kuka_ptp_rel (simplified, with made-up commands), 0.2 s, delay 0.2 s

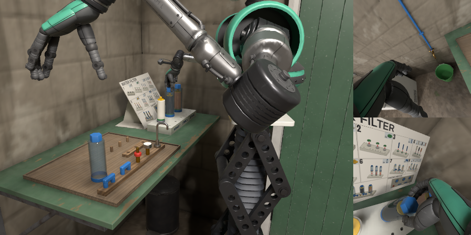R joints -29 59 37 96 34 -74 54, 336 -667 215, 0 0 -100, 43 -90 0, 46, tips 14 16 125, 24 78 126, 6 77 126, -10 41 60, -22 40 53. L joints 21 70 16 112 72 -96 15, 418 426 462, 0 0 -100, -100 0 0, 96, tips 15 12 123, 21 -106 124, 4 -106 125, -13 -107 122, -28 -104 102. Torso joints 433. Base. Camera 174 944 542, 7 -95 -30, -100 -8 1

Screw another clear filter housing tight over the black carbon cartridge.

R: PTP_REL {A1 -0.19, A2 1.25, A3 2.13, A4 -6.78, A5 18.46, A6 2.82, A7 -30.20}
R: GRIP(46.3)
R: SET_ring({ring_x 0.1, ring_y 0.0, ring_z 1.2})
L: PTP_REL {A1 -0.15, A2 -0.07, A3 0.24, A4 0.08, A5 -0.02, A6 -0.09, A7 -0.02}
